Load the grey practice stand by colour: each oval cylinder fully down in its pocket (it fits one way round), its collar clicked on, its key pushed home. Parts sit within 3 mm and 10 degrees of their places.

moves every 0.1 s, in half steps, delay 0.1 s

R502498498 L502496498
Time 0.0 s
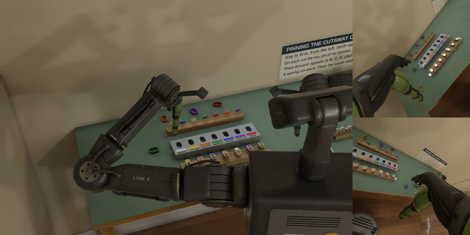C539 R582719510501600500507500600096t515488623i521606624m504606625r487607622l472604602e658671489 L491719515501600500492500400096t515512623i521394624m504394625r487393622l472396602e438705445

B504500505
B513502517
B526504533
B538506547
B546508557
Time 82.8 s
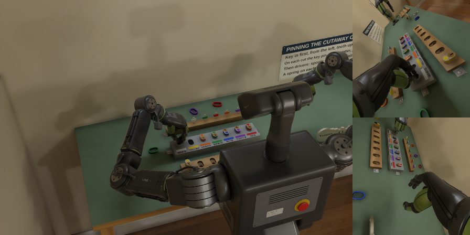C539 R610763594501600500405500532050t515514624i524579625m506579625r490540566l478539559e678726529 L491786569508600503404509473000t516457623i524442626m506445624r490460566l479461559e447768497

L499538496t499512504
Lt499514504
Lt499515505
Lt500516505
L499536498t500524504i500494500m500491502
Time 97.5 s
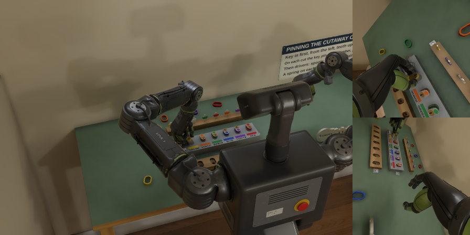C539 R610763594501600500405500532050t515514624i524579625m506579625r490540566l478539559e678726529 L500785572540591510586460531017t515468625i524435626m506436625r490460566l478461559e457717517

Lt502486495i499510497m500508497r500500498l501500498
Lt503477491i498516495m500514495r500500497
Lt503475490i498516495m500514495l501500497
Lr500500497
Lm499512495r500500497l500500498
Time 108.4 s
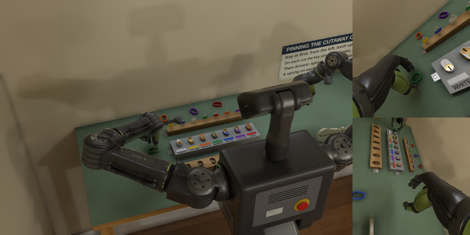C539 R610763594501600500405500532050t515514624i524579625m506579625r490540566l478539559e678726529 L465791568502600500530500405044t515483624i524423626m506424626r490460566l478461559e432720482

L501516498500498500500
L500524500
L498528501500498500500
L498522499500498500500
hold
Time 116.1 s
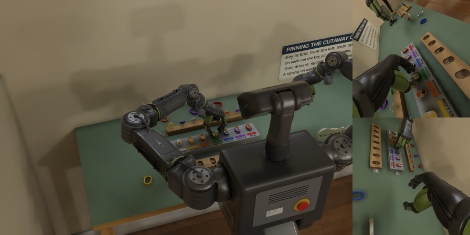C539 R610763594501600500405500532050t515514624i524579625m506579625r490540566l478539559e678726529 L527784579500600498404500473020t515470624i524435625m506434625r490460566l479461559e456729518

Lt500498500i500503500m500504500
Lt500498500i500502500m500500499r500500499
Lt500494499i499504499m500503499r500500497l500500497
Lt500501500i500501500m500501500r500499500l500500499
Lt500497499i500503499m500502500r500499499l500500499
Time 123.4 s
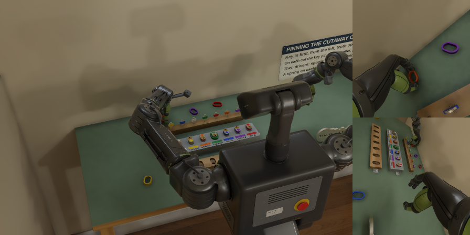C539 R610763594501600500405500532050t515514624i524579625m506579625r490540566l478539559e678726529 L476797619502600500522499403035t515478624i524429625m507427625r490460561l479460554e464725523

L499492498i499504499l500500498
L498468499m499506499r500499497
L501442498l500499498
L508426486
L521426473r499499498e493442483
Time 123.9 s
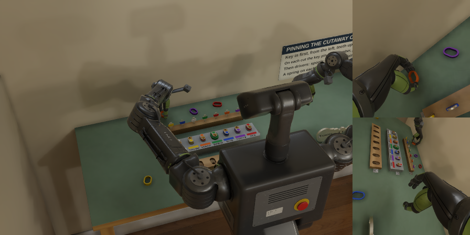C539 R610763594501600500405500532050t515514624i524579625m506579625r490540566l478539559e678726529 L477787618502600500522500403035t515479624i524429625m506427625r491459558l479460552e463720521

L539442453498498499500e487444475
R499498498 L559464434498496499500l500499499e480458471
L569478425500496500500
L572482421t500488498i500505499m500507498r500499499
L572486421501496498500t500487497
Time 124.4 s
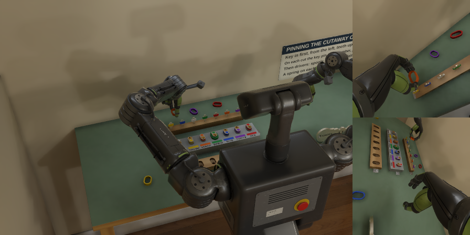C539 R610763594501600500405500532050t515514624i524579625m506579625r490540566l478539559e678726529 L492777601501600500525500403035t515479624i524429625m506427625r490458556l478458551e459707514

L572486421t500486497i499506499m500508498e507460485
L572486421498498499500e514460489
L567488424498498499500e518468495
L557498436498496499500e517478499
L542508452e515490505
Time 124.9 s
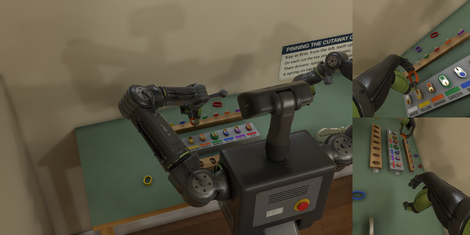C539 R610763594501600500405500532050t515514624i524579625m506579625r490540566l478539559e678726529 L510775581501600500528500404035t514478624i523429625m506427625r490457556l478458550e462697511

L529522465e512502510
L520530477e509508513
L508538486e507516517
L502538492
L501524496
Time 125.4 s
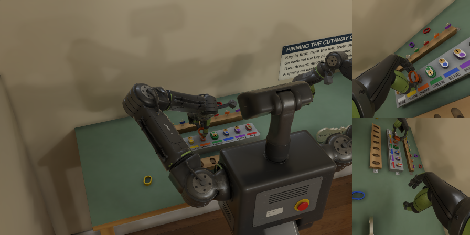C539 R610763594501600500405500532050t515514624i524579625m506579625r490540566l478539559e678726529 L515783576501600499529499404035t514478624i523429625m506427625r490457556l478458550e464700514

hold
hold
hold
L498502499502508501500
L500506500502514501500
L501512498502510501500
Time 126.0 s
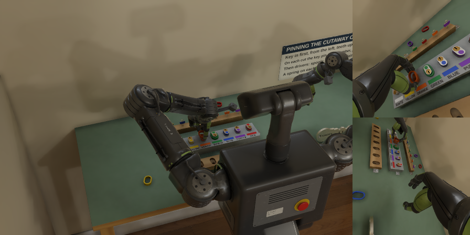C539 R610763594501600500405500532050t515514624i524579625m506579625r490540566l478539559e678726529 L515785576501600500525500403035t514478624i523429625m506427626r490457556l478458550e463702515

L499516498500504500500
L499518498
L498516499
L499508498
L499502498
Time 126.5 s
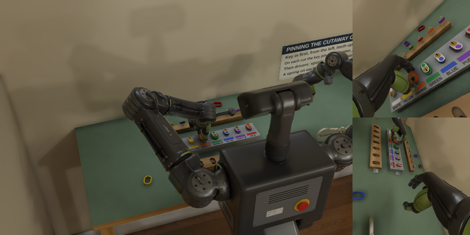C539 R610763594501600500405500532050t515514624i524579625m506579625r490540566l478539559e678726529 L515790576501600500522500402035t514478624i523430625m506427626r490457556l478458550e463704516

hold
hold
Lt500493499i500503500m500504499
Lt500501500i500501500m500501500
Lt500502500i500498500m500498500
Lt500504500i500496500m500496500
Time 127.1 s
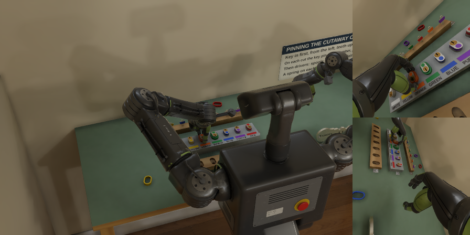C539 R610763594501600500405500532050t515514624i524579625m506579625r490540566l478539559e678726529 L515790576501600500522500402038t514481624i524429625m506426626r490457556l478458550e463704516

Lt500505500i500493500m500494500r500501502l500501501
Lt501504500m500496500r500502506l500501503
Lr500501504l501502506
Lr500501503
L499488498r500501505l500500502
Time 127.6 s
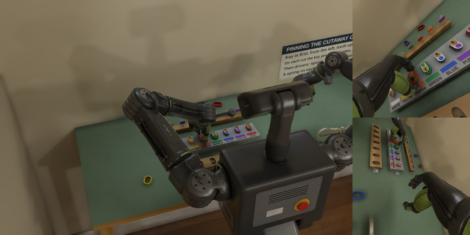C539 R610763594501600500405500532050t515514624i524579625m506579625r490540566l478539559e678726529 L515790576501600500522500402048t515485624i524422625m506421626r490459560l479461556e463704516

L499470498l500500502e506482493
L499466498500512500500t500488500i500512500m500512499r500500504l500500504e496478484
L499478498500534500500l501501503e479490479
L497492497500556500500t500489500i500512500m500513500e462508474
L497496497500570500500t500491500m500505500e450526470
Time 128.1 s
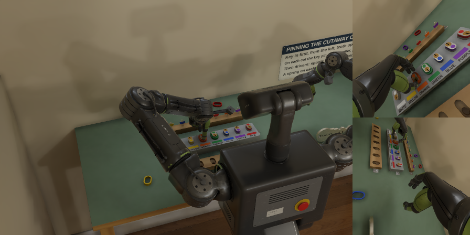C539 R610763594500600500405500532050t515514624i524579625m506579625r490540566l478539559e678726529 L515784576500600500498500400025t515474624i524434625m506433625r490460566l479461559e458702511

L497498495498574499500t500498500i500505500m500504500
L497498495500568500500t500497500i500503500m500503500
L499496498502562499500t500499500m500501500e474532490
L498496499500558500500t500494499i500503499m500503499r500500498l500499498e464564493
L498498499500562500500t500499500i500501500m500501500r500500501l500500501e465588498
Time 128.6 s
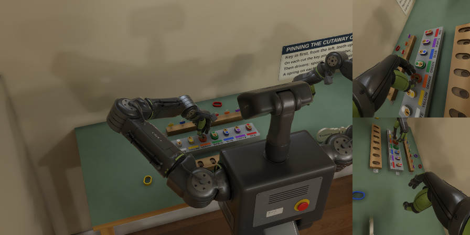C539 R610763594500600500405500532050t515514624i524579625m506579625r490540566l478539559e678726529 L515784576500600499441500419015t515469624i524439625m506437625r490460565l479461559e449711507

L499500498500564500500t500496499i500502499m500503499r500500499l500500499e477598506
L497498497500562500500t500501500i500498500m500500501r500500501l500500501e492592512
L497498495500562500500
L499498496500554500500t500502501i500498501
L501498498500538500500
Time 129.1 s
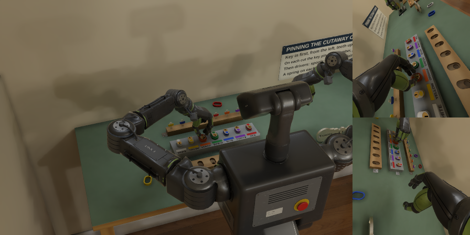C539 R610763594501600500405500532050t515514624i524579625m506579625r490540566l478539559e678726529 L515783576501600499407500464014t515468624i524438625m506438626r490460566l478461559e447731509

L499498498500520500500
hold
hold
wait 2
L500504500
L500510500501500502500
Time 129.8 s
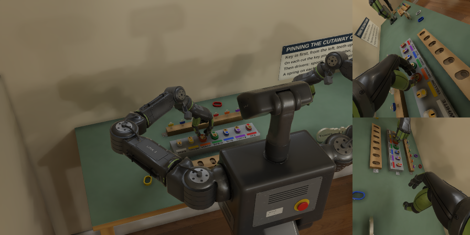C539 R610763594501600500405500532050t515514624i524579625m506579625r490540566l478539559e678726529 L515783576501600499404500472015t515468625i524438626m506438626r490460566l478461559e448732511

L499514498502500501500
L499514498501500496500
L499514498502500494500
L497516497502500492500
L497522495502500492500
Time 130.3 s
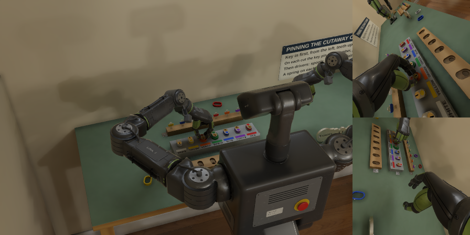C539 R610763594501600500405500532050t515514624i524579625m506579625r490540566l478539559e678726529 L515787576503600500404503472015t515469625i524438626m506439625r490460566l478461559e447735510

L497530497500500494500
L497536497500500494500t500498500m501498501
L495540496499500496500
L495542494499502498500t500497500
L497542495496502499500m500498502
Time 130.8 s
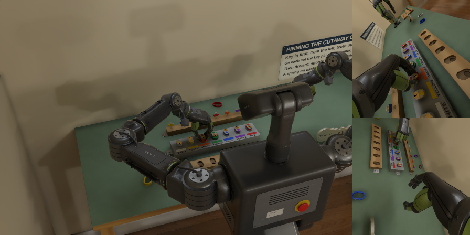C539 R610763594501600501405500532050t515514624i524579625m506579625r490540566l478539559e678726529 L515787576509600504405510472015t515468624i524438626m507439624r490460566l478461559e446738508

hold
Li500502499
L499538496
L499522496t499499500
L499498498t500499500m500499501
L499468498494500505500i500501500e503470505
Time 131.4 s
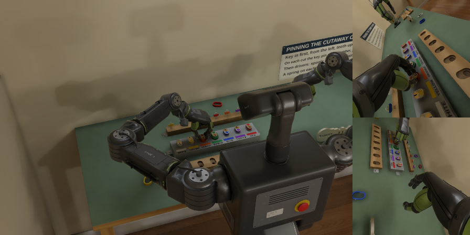C539 R610763594501600500405500532050t515514624i524579625m506579625r490540566l478539559e678726529 L515787576509600502404509472016t515468624i524438625m506438625r490460566l478461559e446738508

L496438493495498511500t500501500i500499500m500500499
L482432478496490513500t500508500i500491500m500493499
L463446464497480510500t500520500i500479500m500481500
L443470447498466506500
L431488437499452502500t500513500m500488500e442476407
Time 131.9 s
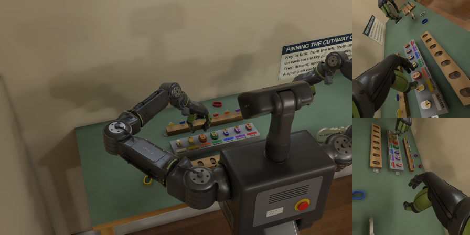C539 R610763594500600500405500532050t515514624i524579625m506579625r490540566l478539559e678726529 L507774569499600499409499458047t515483624i524421625m506422625r490460566l478461559e441727501

L423496431501448498500m500496500e444480393
L421498428501450498500e451494387
L424498427500450500500e459506385
L423498429500450500500e470508384
L423498429498450499500
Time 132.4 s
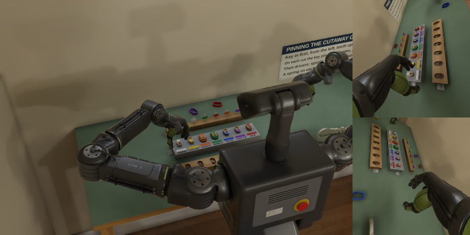C539 R610763594501600500405500532050t515514624i524579625m506579625r490540566l478539559e678726529 L486774550500600499439500420056t515489624i524418625m506418625r490460566l478461559e428725469

L423500429498450499500
L423500431500450500500
L425500431500452500500
L438504444500454500500
L454512457498460501500
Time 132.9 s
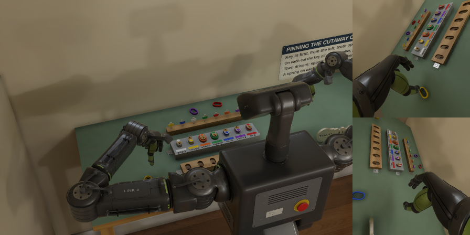C539 R610763594501600500405500532050t515514624i524579625m506579625r490540566l478539559e678726529 L466775532502600500482500402056t515489624i524417625m506418625r490460566l478461559e428733440

L467526471498478501500
L477538480
L487546488
L493548494500500500500
L499548498
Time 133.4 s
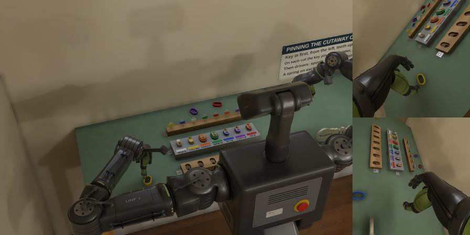C539 R610763594501600500405500532050t515514624i524579625m506579625r490540566l478539559e678726529 L460785527502600499492499400056t515489624i524417625m506418625r490460566l478461559e430736432

L501544498
L501526498
hold
hold
hold
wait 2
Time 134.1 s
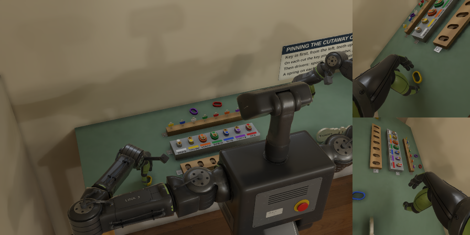C539 R610763594501600500405500532050t515514624i524579625m506579625r490540566l478539559e678726529 L460792527502600499492500400056t515489624i524417625m506418625r490460566l478461559e430736432

L501498502
hold
hold
hold
L502512501500502500500
L504524501
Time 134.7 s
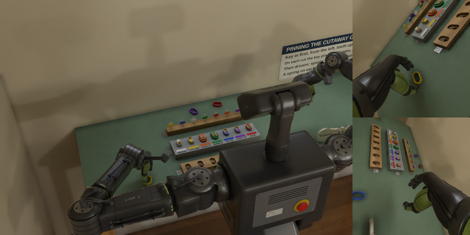C539 R610763594501600500405500532050t515514624i524579625m506579625r490540566l478539559e678726529 L461792528501600500492500400056t515489624i524417625m506418625r490460566l478461559e430736433

L504528501
L502526501498500499500
L500514500
hold
Lt500493500i500506500m500505500
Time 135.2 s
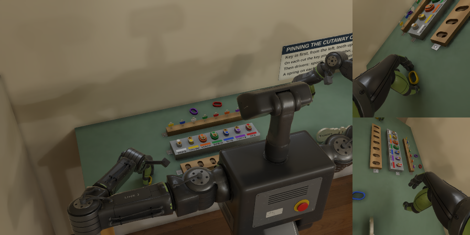C539 R610763594501600500405500532050t515514624i524579625m506579625r490540566l478539559e678726529 L461798528502600499491499400056t515489624i524417625m506418625r490460566l478461559e429736435

L501502498t500487500i500512500m500512500
Lt500487500i500512500
Lt500499500i500501500m500501500
Lt500496499i499501500m500501500r500500499
Lt501490498i499502500m500503499r500500497l501500497
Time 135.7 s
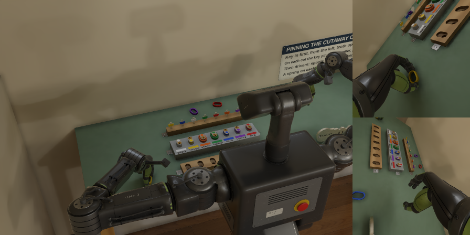C539 R610763594501600500405500532050t515514624i524579625m506579625r490540566l478539559e678726529 L461798528501600499491499400039t515480625i524427625m506426625r490460566l478461559e429736435

Lt501486497i499504499m500506498
Li499505499r500500497
Lt500487498i499508499m500509498r500500497l501500498
Ll500500498
Lr500500497l500500498
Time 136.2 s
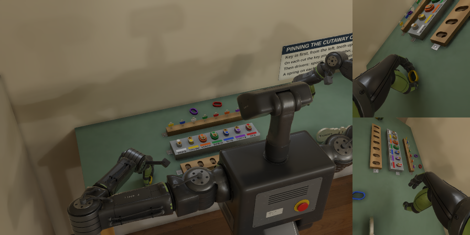C539 R610763594501600500405500532050t515514624i524579625m506579625r490540566l478539559e678726529 L461798528502600499491499400035t515477624i524428625m506426625r490460561l479461556e429736435

L498498499t500487497r500500497l500500498
L501474502
L509446511i500506499r500499498l500499498
L527436529502494501500
L542444546500488500500
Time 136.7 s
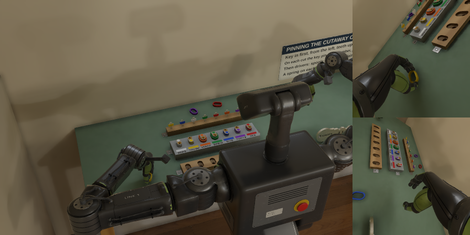C539 R610763594501600500405500532050t515514624i524579625m506579625r490540566l478539559e678726529 L463790530502600499492499400035t515478624i524429626m506427625r490460558l479460553e428735438

L557458561500484500500r499499499l500499499e488470603
L565470570500482500500e494458624
L569476575500482500500e505460635
L571478576500482500500r500499499l500499499
L570476573500482500500
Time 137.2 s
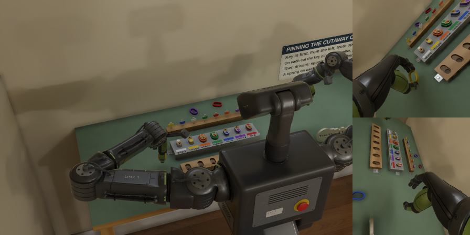C539 R610763594501600500405501532050t515514624i524579625m506579625r490540566l478539559e678726529 L479781547502600498507498400035t515478624i524429626m506427625r490459557l478459552e428726471

L570476571502482501500
L568476571502482501500e553468616
L567478568500482500500
L554488556501484498500
L540502541502486499500
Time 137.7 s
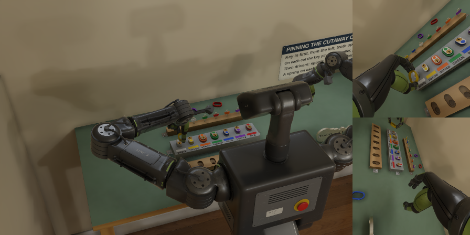C539 R610763594501600500405501532050t515514624i524579625m506579625r490540566l478539559e678726529 L498775567502600498524498403035t515478624i524429626m506427625r490458556l478458551e441719500

L525518526
L516528515
L508536507500500500500
L501536502
L500522500t502487497r500499500
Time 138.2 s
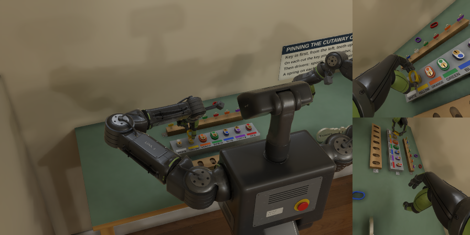C539 R610763594501600500405500532050t515514624i524579625m506579625r490540566l478539559e678726529 L503782573502600498529498404035t515478624i524429626m506427625r490458556l478458551e446723507

hold
hold
hold
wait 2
L497498497
L497498495
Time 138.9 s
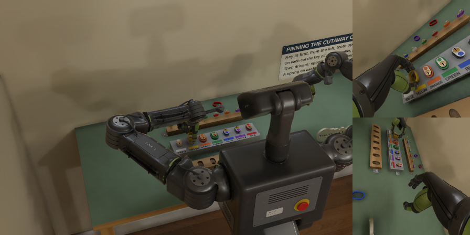C539 R610763594501600500405500532050t515514624i524579625m506579625r490540566l478539559e678726529 L503784573502600499529498404035t516478624i524429626m506427625r490457556l478458551e446724507

hold
hold
hold
L497504497499498498500e502496501
L497512497499498496500
L497514497
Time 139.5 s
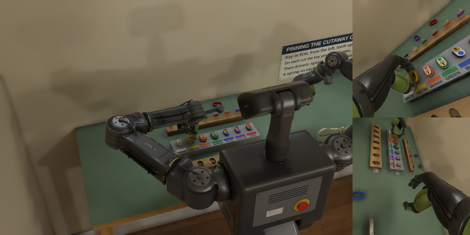C539 R610763594501600500405500532050t515514624i524579625m506579625r490540566l478539559e678726529 L503785572503600498529497404035t516478624i524429626m506427625r490457556l478458551e445724507

L497514497
L499514496
L499514496
L501508498
hold
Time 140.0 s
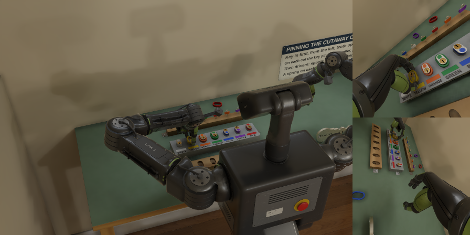C539 R610763594501600500405500532050t515514624i524579625m506579625r490540566l478539559e678726529 L503789572504600498530497405035t516478624i524429626m506427625r490457556l478458551e445726507

hold
hold
Lt500493499i499503499m500504499
Lt500501500i500501500m500501500
Lt500502500i500498500m500498500
